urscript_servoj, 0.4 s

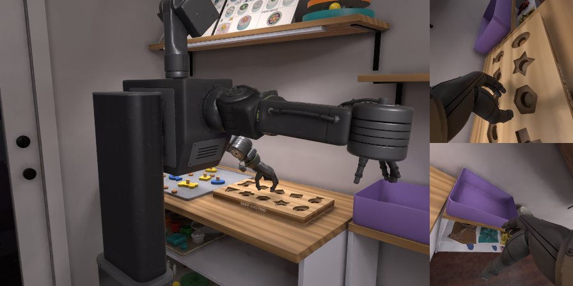R joints 113 97 -116 135 50 -77 74, 402 -400 218, 0 1 -100, 85 -52 0, 81, tips 13 -10 103, 18 89 104, 3 90 105, -11 90 102, -24 88 86. L joints 73 33 -102 104 33 -50 37, 520 41 68, 23 19 -95, -63 78 0, 36, tips 13 -15 104, 20 -64 106, 6 -63 105, -9 -34 55, -18 -33 50. Torso joints 816. Base. Camera -526 -718 480, 70 69 -18, 70 -71 -1
servoj([1.9728, 1.6988, -2.0270, 2.3562, 0.8813, -1.3516, 1.2913]) # right
rq_move(0) # right
set_thumb([0.013, -0.010, 0.103]) # right
set_index([0.018, 0.089, 0.104]) # right
set_middle([0.003, 0.090, 0.105]) # right
set_ring([-0.011, 0.090, 0.102]) # right
set_little([-0.024, 0.088, 0.086]) # right
servoj([1.2810, 0.5768, -1.7819, 1.8215, 0.5697, -0.8672, 0.6540]) # left
rq_move(142) # left
set_thumb([0.013, -0.015, 0.104]) # left
set_index([0.020, -0.064, 0.106]) # left
set_middle([0.006, -0.063, 0.105]) # left
set_ring([-0.009, -0.034, 0.055]) # left
set_little([-0.018, -0.033, 0.050]) # left
set_torso([0.816])
set_base([0.000, 0.000, 0.0000])

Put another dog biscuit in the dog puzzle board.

servoj([1.9718, 1.6986, -2.0283, 2.3546, 0.8796, -1.3500, 1.2912]) # right
servoj([1.4527, 0.9996, -1.9792, 1.8379, 1.3030, -0.4526, -0.0755]) # left
set_index([0.021, -0.064, 0.106]) # left
set_middle([0.006, -0.064, 0.105]) # left
set_little([-0.018, -0.032, 0.049]) # left
set_base([0.000, 0.000, -0.0001])
